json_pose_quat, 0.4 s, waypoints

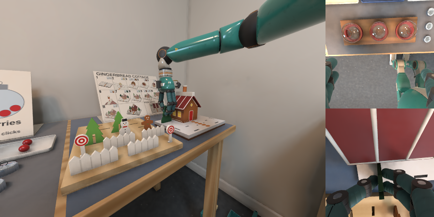R 551 -334 69, -5 0 -100, -100 -5 5, 3, tips 0 -10 145, 12 10 147, -12 11 147. L 355 323 296, 0 0 -100, 0 -100 0, 126, tips 0 75 145, 12 -74 147, -12 -74 147. Base. Head -34 10. Camera 167 -52 168, 81 -55 -18, -56 -83 0
{"right": {"position": [0.551, -0.334, 0.069], "rotation": [0.017, 0.723, -0.690, -0.019], "gripper": 0.003, "thumb": [0.000, -0.010, 0.145], "index": [0.012, 0.010, 0.147], "middle": [-0.012, 0.011, 0.147]}, "left": {"position": [0.355, 0.323, 0.296], "rotation": [0.000, 1.000, 0.000, 0.000], "gripper": 0.126, "thumb": [0.000, 0.075, 0.145], "index": [0.012, -0.074, 0.147], "middle": [-0.012, -0.074, 0.147]}, "base": [0.000, 0.000, 0.000], "head": [-0.598, 0.177]}

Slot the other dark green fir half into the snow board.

{"right": {"position": [0.551, -0.334, 0.067], "rotation": [0.018, 0.723, -0.690, -0.019], "gripper": 0.018, "thumb": [0.000, -0.018, 0.145], "index": [0.012, 0.017, 0.147], "middle": [-0.012, 0.017, 0.147]}, "head": [-0.600, 0.179]}
